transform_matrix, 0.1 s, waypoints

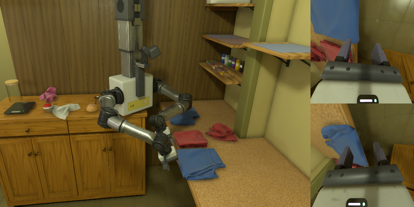R 686 -238 90, 22 38 -90, -58 -69 -43, 55. L 524 -116 90, 38 23 -89, -62 -66 -43, 55. Base. Camera 1368 -1015 891, -67 63 -39, 68 74 2
right matrix: 0.787 -0.576 0.220 0.686 -0.613 -0.694 0.377 -0.238 -0.064 -0.432 -0.900 0.090; gripper: 0.055
left matrix: 0.685 -0.619 0.384 0.524 -0.720 -0.655 0.229 -0.116 0.110 -0.433 -0.895 0.090; gripper: 0.055
base: 0.000 0.000 0.000

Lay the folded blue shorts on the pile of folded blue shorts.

right matrix: 0.810 -0.476 0.343 0.692 -0.586 -0.624 0.517 -0.243 -0.032 -0.620 -0.784 0.081; gripper: 0.060
left matrix: 0.712 -0.516 0.476 0.511 -0.698 -0.592 0.403 -0.115 0.074 -0.619 -0.782 0.081; gripper: 0.060
